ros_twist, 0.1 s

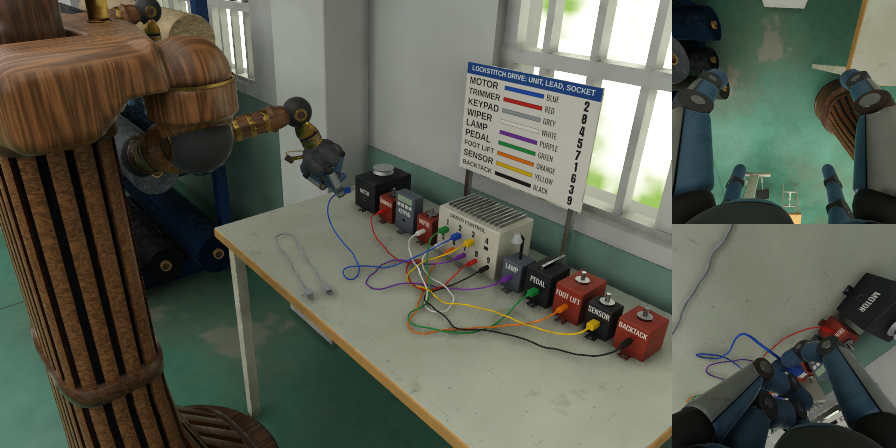R 638 34 957, 37 -17 -91, 85 -34 41, 0, tips 0 32 125, 9 -1 163, -1 -29 69, -9 -1 163. L 400 650 1161, 0 0 -100, 67 -74 0, 195, tips 0 110 179, 110 0 179, 0 -110 179, -110 0 179. Base. Camera -351 -1149 1640, 57 69 -45, 77 -64 -2

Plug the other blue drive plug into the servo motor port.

right_twist: {linear: {x: 0.135, y: 0.187, z: -0.066}, angular: {x: 0.06, y: 0.14, z: 0.65}}
right_gripper: {position: 0.000}
right_thumb: {thumb_x: 0.000, thumb_y: 0.000, thumb_z: 0.000}
right_index: {index_x: 0.000, index_y: 0.000, index_z: 0.000}
right_middle: {middle_x: 0.000, middle_y: 0.000, middle_z: 0.000}
right_ring: {ring_x: 0.000, ring_y: 0.000, ring_z: 0.000}
left_twist: {linear: {x: 0.000, y: 0.000, z: 0.000}, angular: {x: 0.00, y: 0.00, z: 0.00}}
left_gripper: {position: 0.195}
left_thumb: {thumb_x: 0.000, thumb_y: 0.000, thumb_z: 0.000}
left_index: {index_x: 0.000, index_y: 0.000, index_z: 0.000}
left_middle: {middle_x: 0.000, middle_y: 0.000, middle_z: 0.000}
left_ring: {ring_x: 0.000, ring_y: 0.000, ring_z: 0.000}
cmd_vel: {linear: {x: 0.000, y: 0.000}, angular: {z: 0.00}}
